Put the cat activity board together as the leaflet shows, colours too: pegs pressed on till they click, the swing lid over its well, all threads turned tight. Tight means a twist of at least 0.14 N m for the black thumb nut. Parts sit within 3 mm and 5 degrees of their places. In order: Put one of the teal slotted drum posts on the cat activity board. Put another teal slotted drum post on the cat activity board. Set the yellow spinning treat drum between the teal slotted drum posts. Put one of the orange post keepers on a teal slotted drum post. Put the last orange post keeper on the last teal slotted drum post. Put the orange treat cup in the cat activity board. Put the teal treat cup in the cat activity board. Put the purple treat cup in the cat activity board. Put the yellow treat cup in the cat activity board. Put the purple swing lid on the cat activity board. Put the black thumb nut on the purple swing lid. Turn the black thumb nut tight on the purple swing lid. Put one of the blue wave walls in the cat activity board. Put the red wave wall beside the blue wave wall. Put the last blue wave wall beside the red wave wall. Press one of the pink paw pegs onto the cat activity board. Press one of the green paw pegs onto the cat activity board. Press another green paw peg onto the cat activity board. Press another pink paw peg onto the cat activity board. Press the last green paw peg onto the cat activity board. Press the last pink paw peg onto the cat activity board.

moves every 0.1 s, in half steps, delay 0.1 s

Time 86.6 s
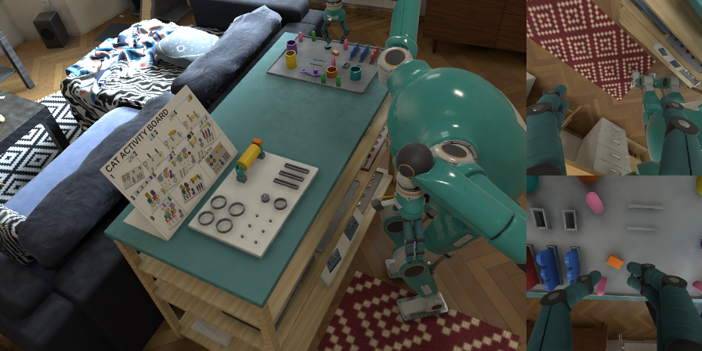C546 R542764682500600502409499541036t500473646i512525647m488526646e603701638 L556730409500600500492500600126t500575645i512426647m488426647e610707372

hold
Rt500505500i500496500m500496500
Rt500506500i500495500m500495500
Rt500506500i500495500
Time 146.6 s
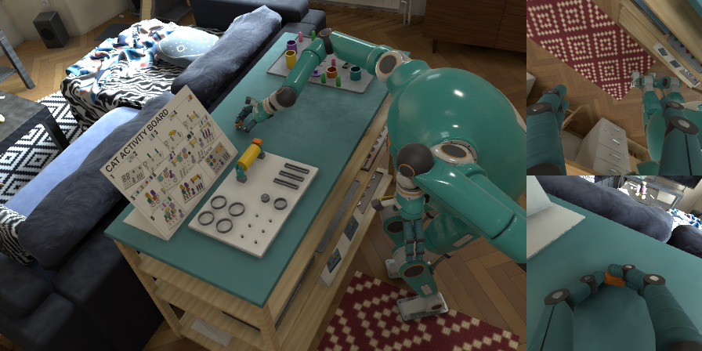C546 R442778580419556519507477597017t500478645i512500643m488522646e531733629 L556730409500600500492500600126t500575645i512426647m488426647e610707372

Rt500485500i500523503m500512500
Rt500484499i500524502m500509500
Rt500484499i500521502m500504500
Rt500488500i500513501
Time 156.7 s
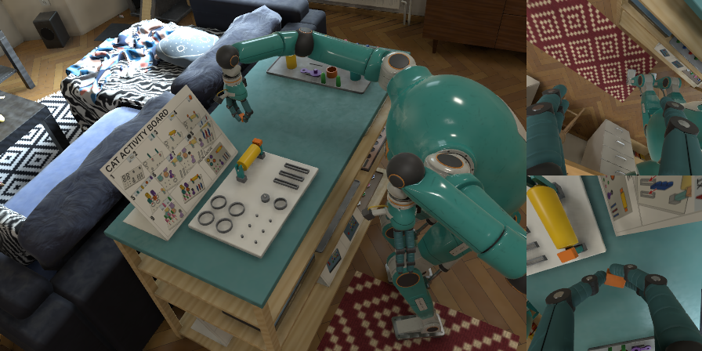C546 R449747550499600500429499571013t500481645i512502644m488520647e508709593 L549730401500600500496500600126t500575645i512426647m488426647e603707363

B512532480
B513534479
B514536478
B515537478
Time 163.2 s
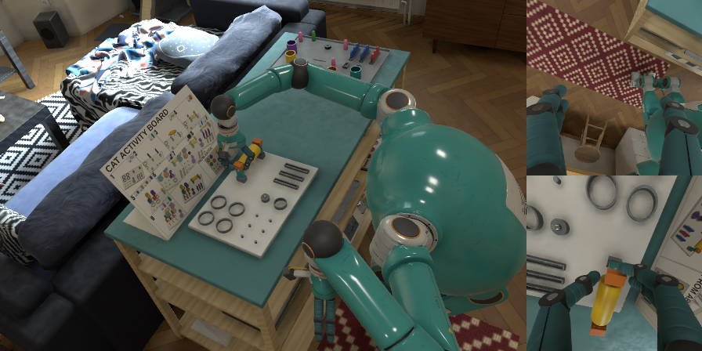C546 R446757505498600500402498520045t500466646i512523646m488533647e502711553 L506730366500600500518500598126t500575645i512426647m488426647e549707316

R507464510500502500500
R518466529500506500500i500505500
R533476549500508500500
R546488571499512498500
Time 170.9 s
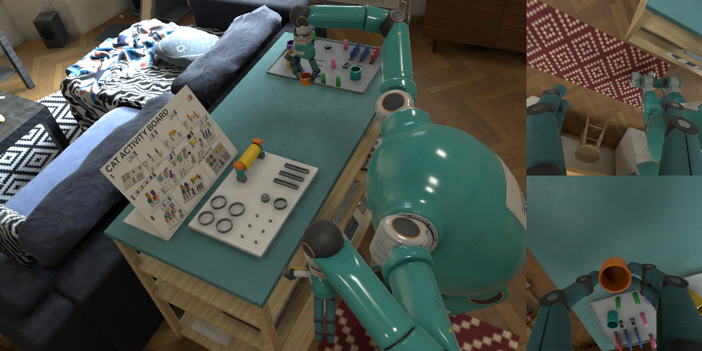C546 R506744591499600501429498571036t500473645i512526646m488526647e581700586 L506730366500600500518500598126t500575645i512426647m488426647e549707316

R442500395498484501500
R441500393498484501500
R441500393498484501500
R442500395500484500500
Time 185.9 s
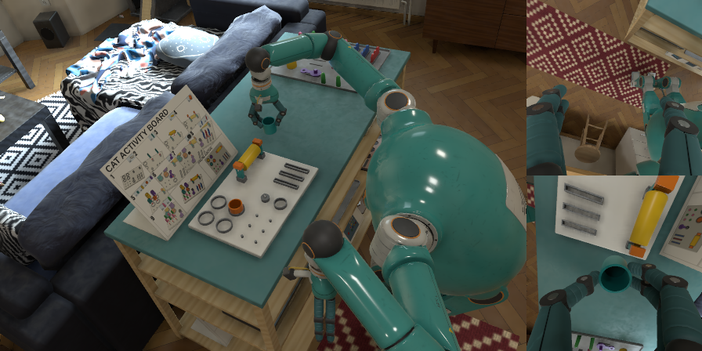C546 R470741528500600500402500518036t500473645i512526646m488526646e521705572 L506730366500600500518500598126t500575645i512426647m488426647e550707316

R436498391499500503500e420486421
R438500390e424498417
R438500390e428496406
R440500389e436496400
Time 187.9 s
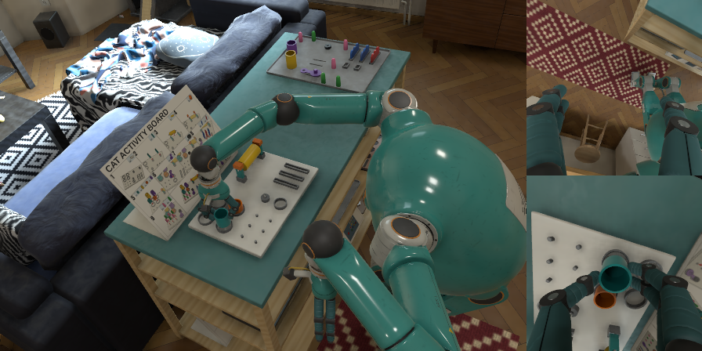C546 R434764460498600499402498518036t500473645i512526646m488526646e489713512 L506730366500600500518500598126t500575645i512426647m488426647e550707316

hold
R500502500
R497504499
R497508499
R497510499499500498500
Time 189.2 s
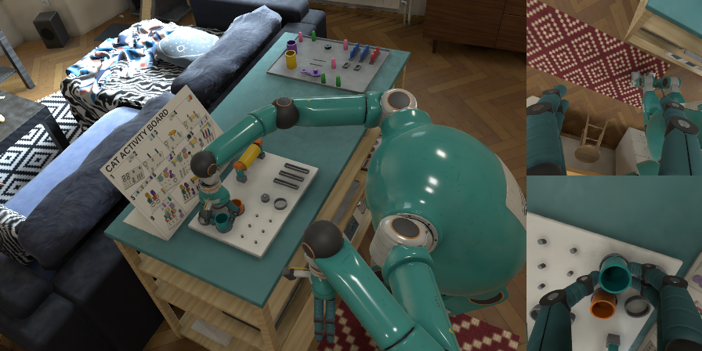C546 R434769459499600499402499518036t500473645i512526646m488526646e488716511 L506730366500600500518500598126t500575645i512426647m488426647e550707316

hold
Rt500507499i500495499m500495499
Rt500500501i500499500m500499500
Rt500498500i500502500m500502500
Rt500498500i500503500m500503500
Rt500497499i500504500m500504500
Rt500494500i500506500m500506500
R500492500
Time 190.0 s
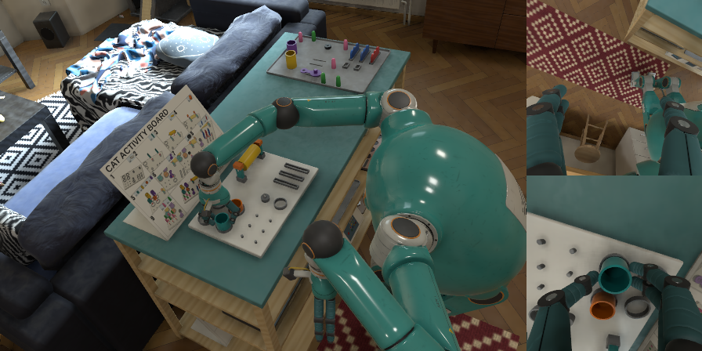C546 R434769459499600499402499518043t500470645i512529647m488530646e488716511 L506730366500600500518500598126t500575645i512426647m488426647e550707316

R500482500
R500466500
R502452504
R508444516
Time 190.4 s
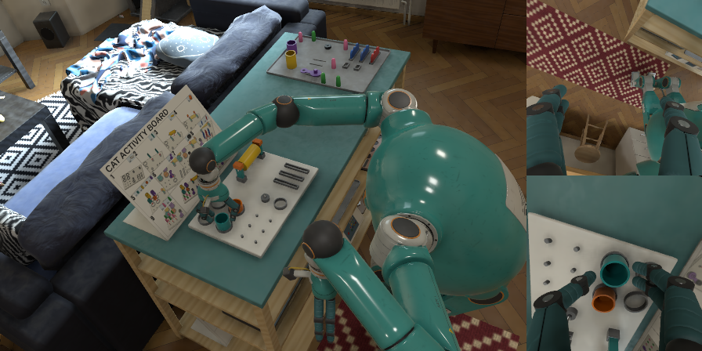C546 R434764459499600499402499518051t500465646i512533646m488534646e489714511 L506730366500600500518500598126t500575645i512426647m488426647e550707316

R517444534
R528452558e512470570
R538462579e519474595
R545472594
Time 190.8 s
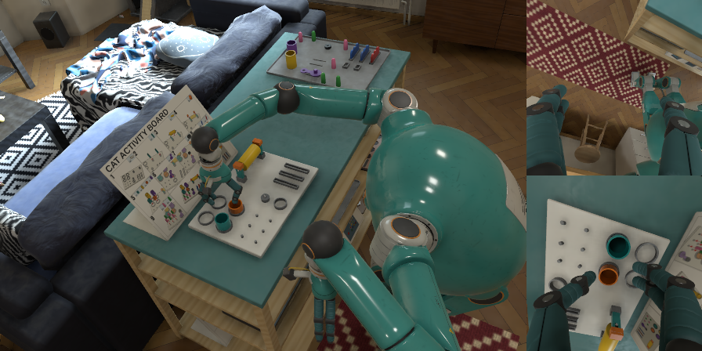C546 R440752471498600499402499518051t500465646i512533646m488534646e491707525 L506730366500600500518500598126t500575645i512426647m488426647e550707316

R550484603
R551490604
R551498606
R551500606e557498599
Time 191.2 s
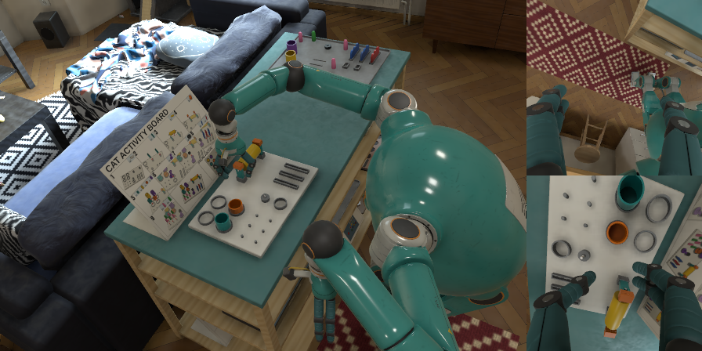C546 R449749490498600499402498518051t500465646i512533646m488534646e497707543 L506730366500600500518500598126t500575645i512426647m488426647e549708316

R551500606
R551500606501502497500
R551502606
R551498604
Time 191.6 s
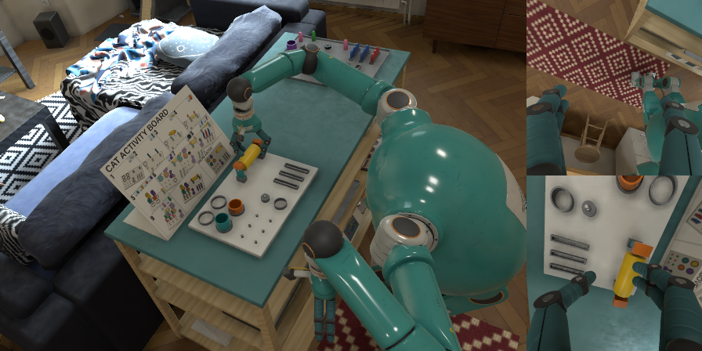C546 R460749513499600499402499519051t500465646i512533646m488534646e511707563 L506730366500600500518500598126t500575645i512426647m488426647e550707316

R551500604
R552500604
R552500604e592494551
R547502597e589490541
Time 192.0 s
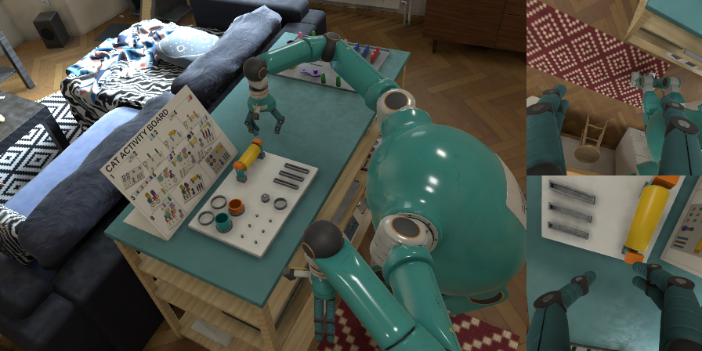C546 R472749536499600499402499519051t500465646i512533646m488534646e529707578 L506730366500600500518500598126t500575645i512426647m488426647e550707316

R543504588
R534512570
R525520552
R514522529
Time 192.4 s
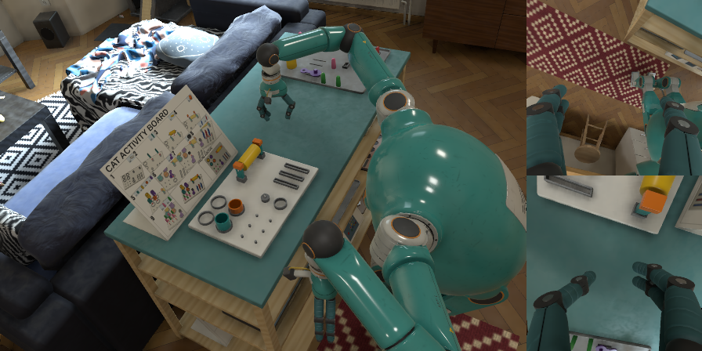C546 R480751553499600499402499519051t500465646i512533646m488534646e546706585 L506730366500600500518500598126t500575645i512426647m488426647e550707316

R506518513
R502510504
hold
hold
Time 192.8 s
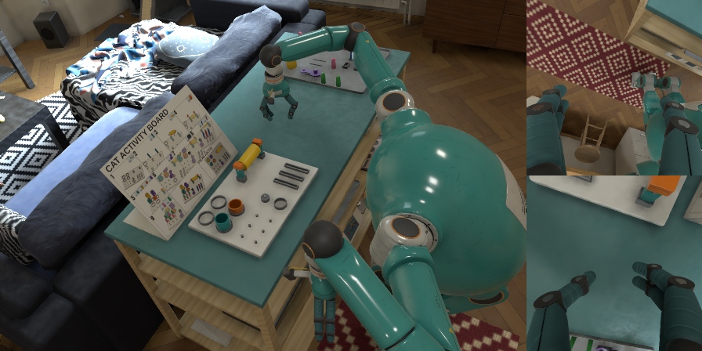C546 R482754556499600500402499519051t500465646i512533646m488534646e550706586 L506730366500600500518500598126t500575645i512426647m488426647e550707316

hold
B499498502
B497494504
B495490507
B493485510
B491481513
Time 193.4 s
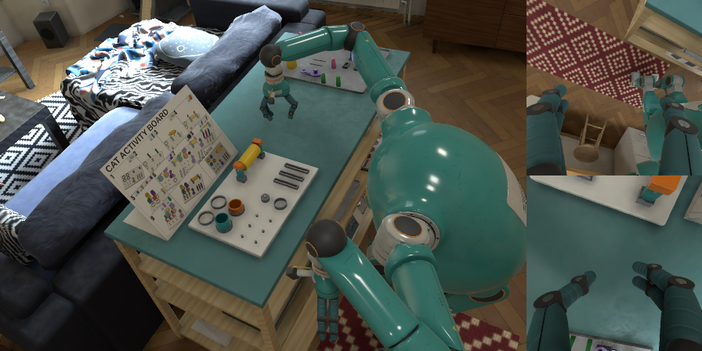C546 R482754557499600500402499517051t500465646i512533646m488534646e549706589 L510730367500600500517500599126t500575645i512426647m488426647e555707319

B490478516
R501502502 B489474519
B487471521
B485468522
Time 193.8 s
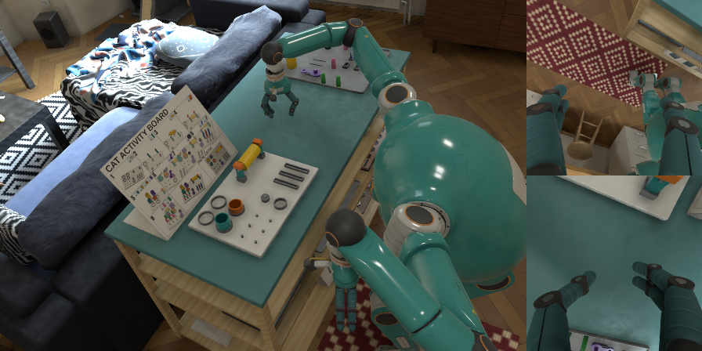C546 R482754561499600500401499513051t500465646i512533646m488534646e549706595 L518730372500600500512500599126t500575645i512426647m488426647e565707325

B484466524
B484464526
B484463527
B483462527
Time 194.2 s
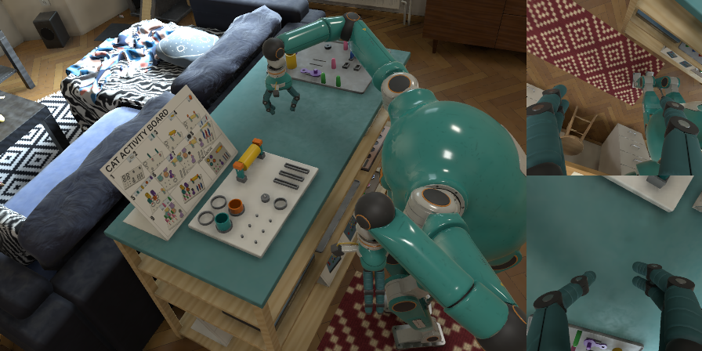C546 R484754566499600500400499506051t500465646i512533646m488534646e547706605 L533730381500600500505500600126t500575645i512426647m488426647e583707337

B483462527
B483462528
B483462527
B483463526
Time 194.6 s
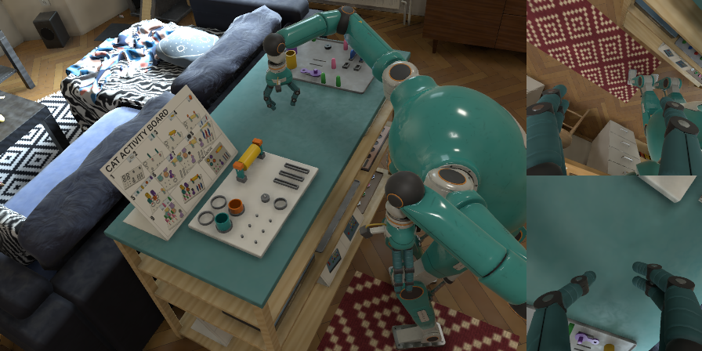C546 R484754573499600499400499498051t500465646i512533646m488534646e544706617 L549730392500600500497500600126t500575645i512426647m488426647e602707352

B484464525
B485466525
B486469523
B487472520
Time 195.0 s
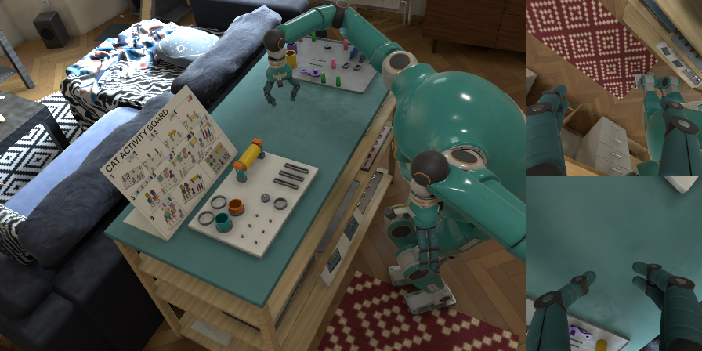C546 R484754579500600499401499490051t500465646i512533646m488534646e541706628 L563730404500600500489500599126t500575645i512426647m488426647e619707369

B488475518
B490478516
B492482513
B493486510
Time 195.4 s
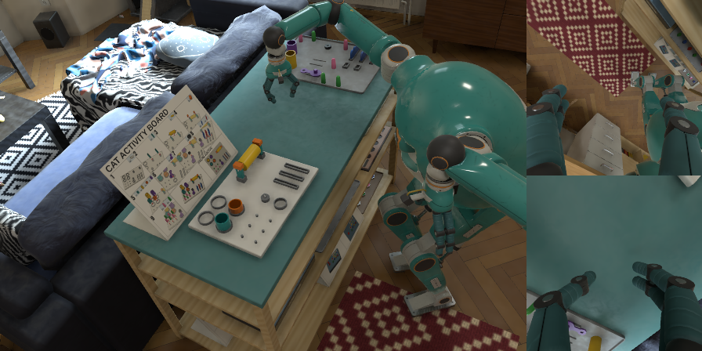C546 R484754584500600499401499484051t500465646i512533646m488534646e538706635 L572730413500600500484500599126t500575645i512426647m488426647e630707381

B495490507
B497494504
hold
hold
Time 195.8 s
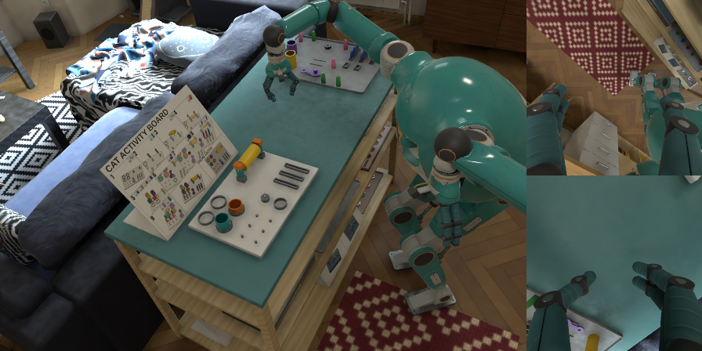C546 R484754586500600499402499482051t500465646i512533646m488534646e537706638 L576730417500600500481500598126t500575645i512426647m488426647e634707386

hold
hold
hold
R499492503
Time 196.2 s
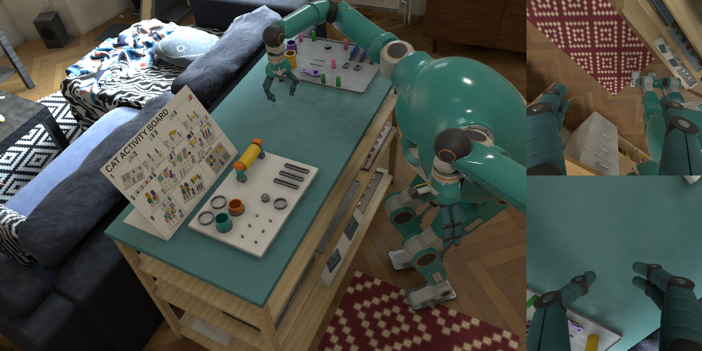C546 R484754586500600499402499482051t500465646i512533646m488534646e537706638 L576730417500600500481500598126t500575645i512426647m488426647e634707386

R502484508
R503478525
R505478547
R508484572
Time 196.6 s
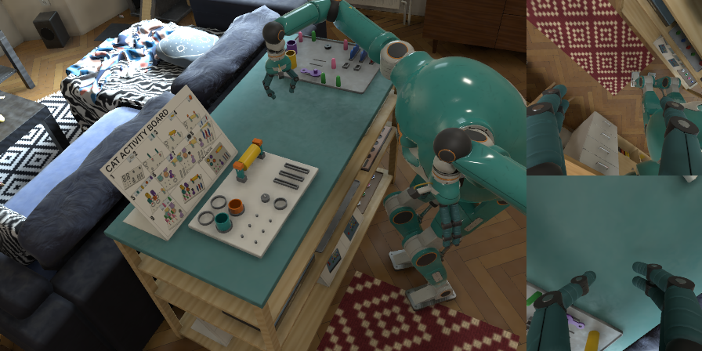C546 R484752588500600499402499482051t500465646i512533646m488534646e538706639 L576730417500600500481500598126t500575645i512426647m488426647e634707386

R510494593
R512498607
R513500614500502500500
R512500616
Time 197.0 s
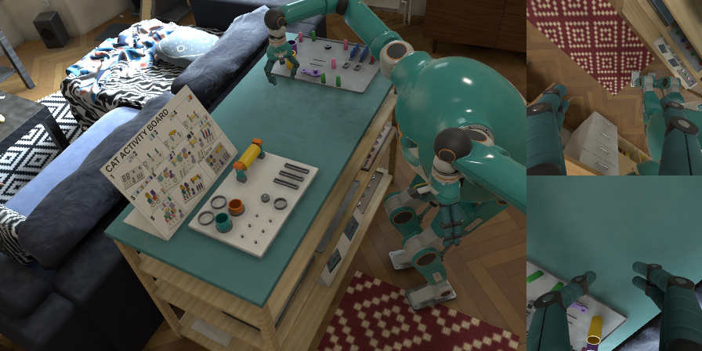C546 R486749607499600499402499482051t500465646i512533646m488534646e550703645 L576730417500600500481500598126t500575645i512426647m488426647e634707386

R512500616
R512500616
R513500618502502499500
R512500616
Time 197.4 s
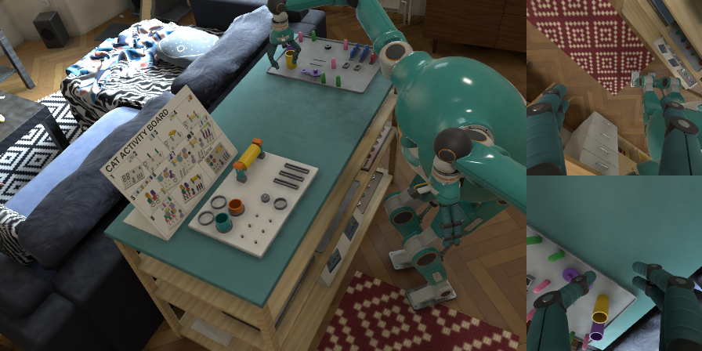C546 R489749632500600499401499483051t500465646i512533646m488534646e562701648 L576730417500600500481500598126t500575645i512426647m488426647e634707386

R512500616e518502505
R512500616e506506504
R512500616
R512504616
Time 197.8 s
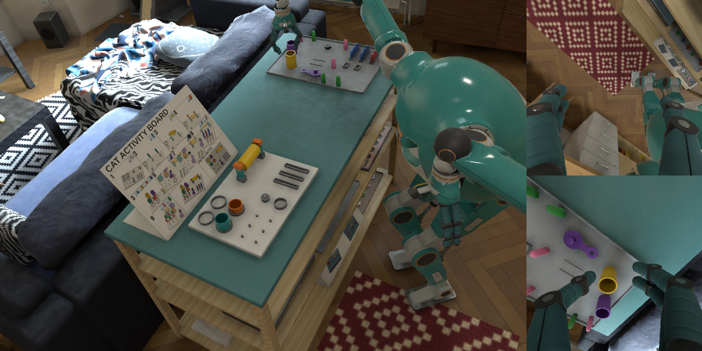C546 R492749658500600500401500484051t500465646i512533646m488534646e565700649 L576730417500600500481500598126t500575645i512426647m488426647e634707386

R511506615
R509512607503502501500
R509522596
R506532573
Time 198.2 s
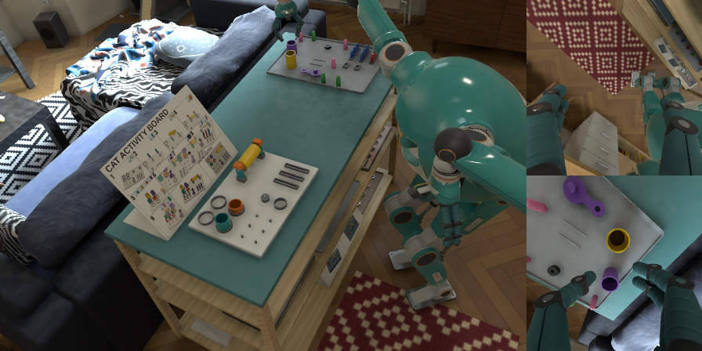C546 R494751683500600500401500484051t500465646i512533646m488534646e560702649 L576730417500600500481500598126t500575645i512426647m488426647e634707386

R503538547
R501532524
R500522509
R499512503
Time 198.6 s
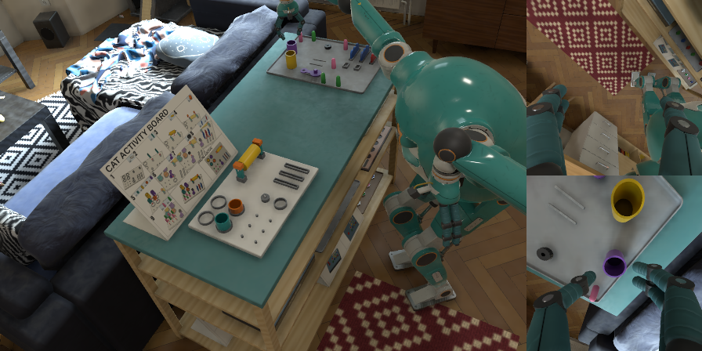C546 R496758695500600501401500485051t500465646i512533646m488534646e554706647 L576730417500600500481500598126t500575645i512426647m488426647e634707386

hold
hold
hold
hold
R500508500
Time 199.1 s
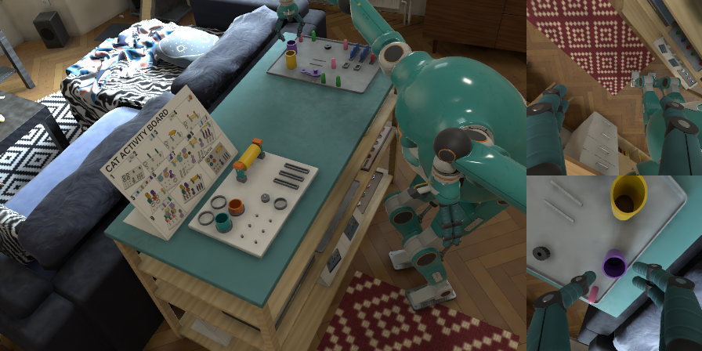C546 R496759695500600501401500485051t500465646i512533646m488534646e554706647 L576730417500600500481500598126t500575645i512426647m488426647e634707386

R500520500498500501500
R501532502
R500540500
R500534500
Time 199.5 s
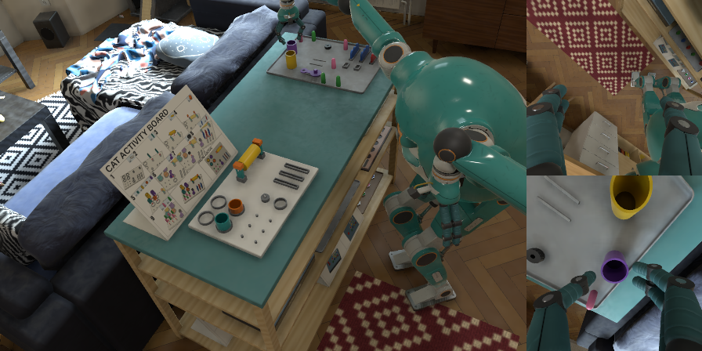C546 R496765695500600500401500485051t500465646i512533646m488534646e554707648 L576730417500600500481500598126t500575645i512426647m488426647e634707386

R500522500
R500510500
R500504500
R500502500
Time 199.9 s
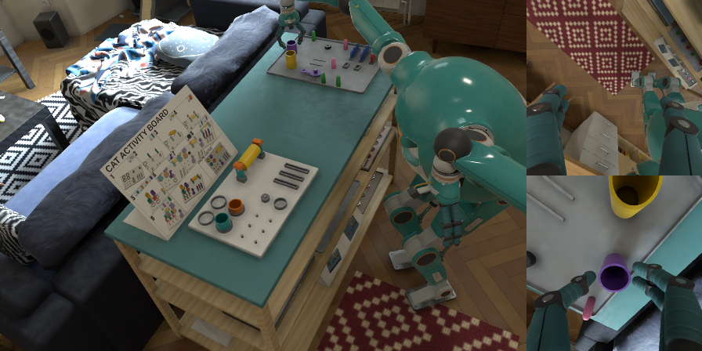C546 R496768695500600500401500484051t500465646i512533646m488534646e554707648 L576730417500600500481500598126t500575645i512426647m488426647e634707386

hold
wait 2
Rt500505500i500495500m500495500
R502500499
Rt500505500i500495500
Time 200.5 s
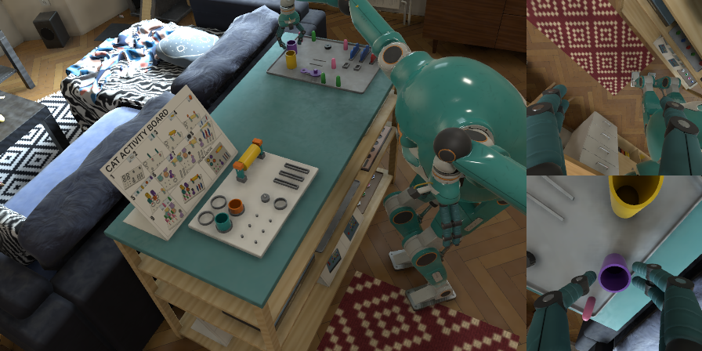C546 R496769695500600500401500484048t500467646i512532647m488532646e554707648 L576730417500600500481500598126t500575645i512426647m488426647e634707386

Rt500506500i500495500m500495500
R500500500t500506500i500495500m500495500
Rt500506500i500495500m500495500
Rt500503499i500498500m500498500
R500498500t500508497i500495498m500495498
R498490501t500513495i500491497m500491497
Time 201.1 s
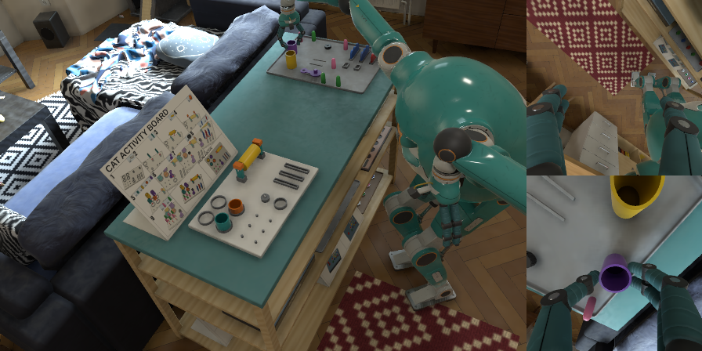C546 R496768695500600500401500484038t500472646i512527647m488528647e555707648 L576730417500600500481500598126t500575645i512426647m488426647e634707386

R498480501t500514495i500490497m500490497
R498464496t500513496m500489497
R498446492i500490498
R495428480
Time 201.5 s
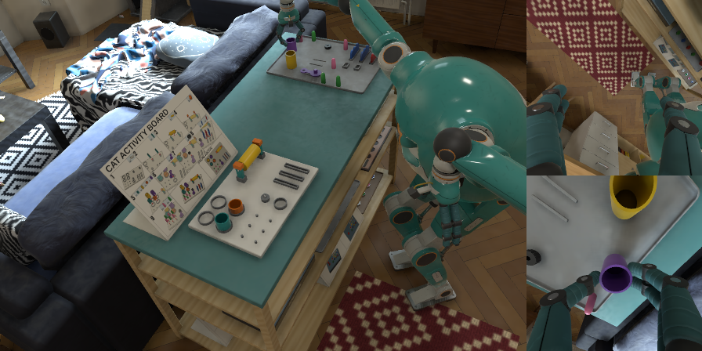C546 R496764695500600500401500484036t500474645i512527646m488528646e555706648 L576730417500600500481500598126t500575645i512426647m488426647e634707386

R489422463m500489498
R482428440
R475440421500498500500
R470456401
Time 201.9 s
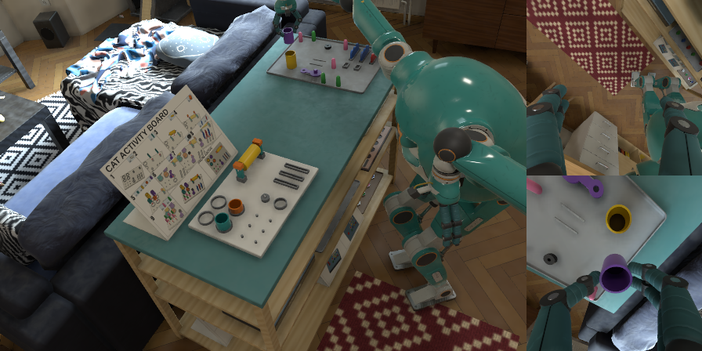C546 R492747684499600501401499484036t500474645i512526646m488528646e557703648 L576730417500600500481500598126t500575645i512426647m488426647e634707386

R466472388500498500500
R463486382499498498500
R462494381
R462498381498498501500
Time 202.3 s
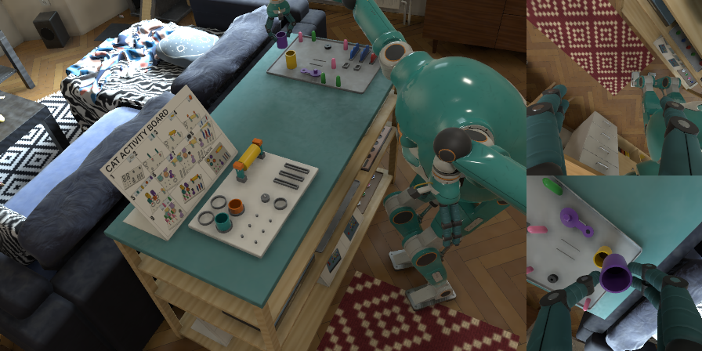C546 R486741664499600501401499483036t500474645i512526646m488528647e557702647 L576730417500600500481500598126t500575645i512426647m488426647e634707386

R463500382498498501500
R462500381
R461502383499498498500e451506477
R463502387500496500500
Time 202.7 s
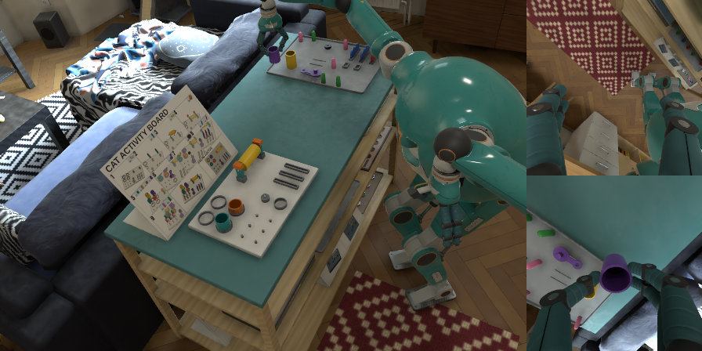C546 R477741634499600500402499482036t500474645i512526646m488528647e547704644 L576730417500600500481500598126t500575645i512426647m488426647e634707386

R466500394
R474512415
R480520436
R487522464
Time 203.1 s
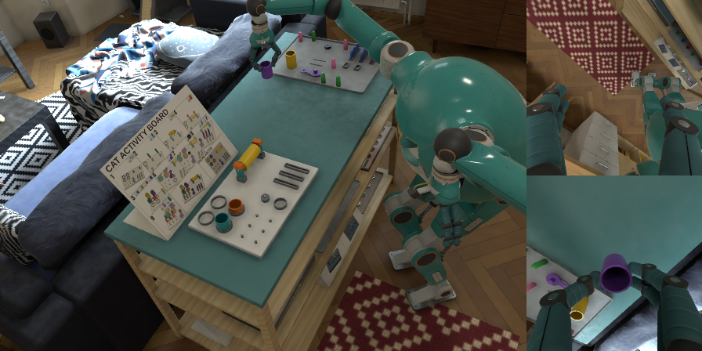C546 R470743613499600501402499480036t500474645i512526646m488528647e537705638 L576730417500600500481500598126t500575645i512426647m488426647e634707386

R495520485
R498512496
R500504500
hold
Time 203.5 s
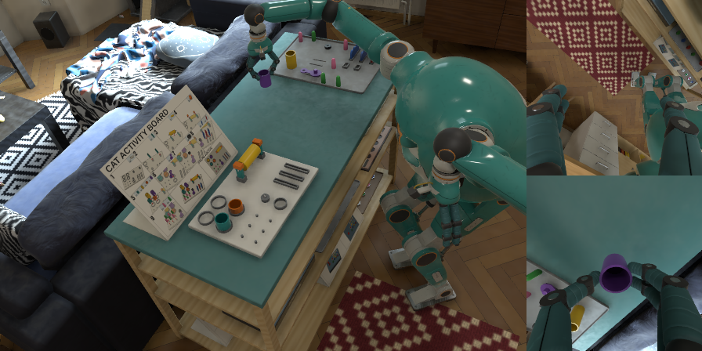C546 R469746610499600500402499480036t500474645i512526646m488528647e536706638 L576730417500600500481500598126t500575645i512426647m488426647e634707386

hold
B502502501
B508508505
B515517511
B522524516
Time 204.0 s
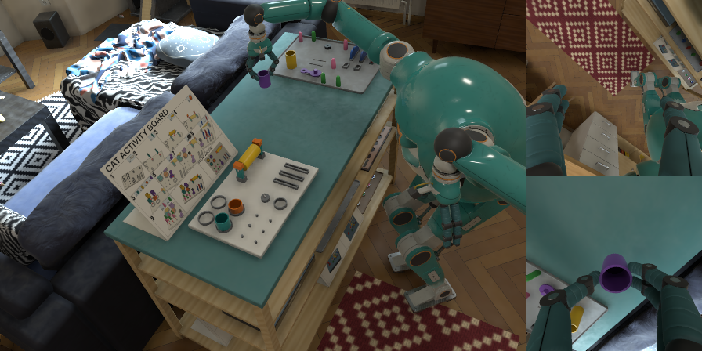C546 R468746608499600500402499480036t500474645i512526646m488528647e535706636 L576730416500600500481500598126t500575645i512426647m488426647e634707385

B526529519
B528531519
B527529519
B523525516
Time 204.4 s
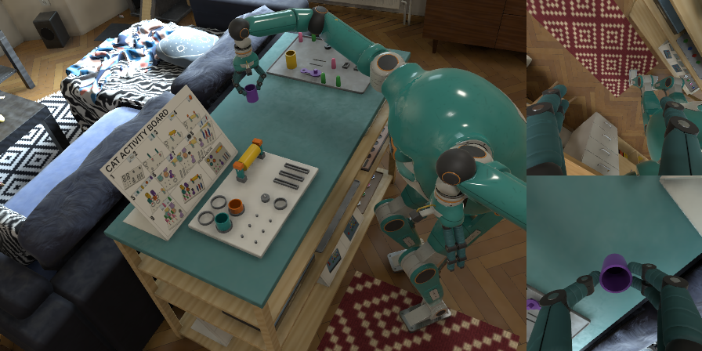C546 R455746586499600500403499475036t500474645i512526646m488528647e521706618 L573730400500600500476500597126t500575645i512426647m488426647e633707372

B517518512
B509510507
hold
hold
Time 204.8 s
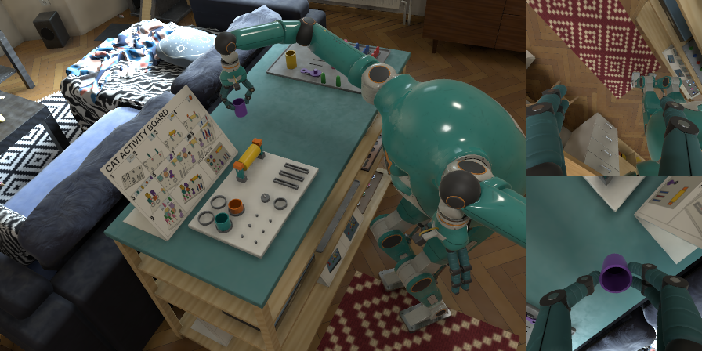C546 R446746570499600500404499471036t500474645i512526646m488528647e511706604 L571731388500600500472500596126t500575645i512426647m488426647e633707363

hold
hold
hold
hold
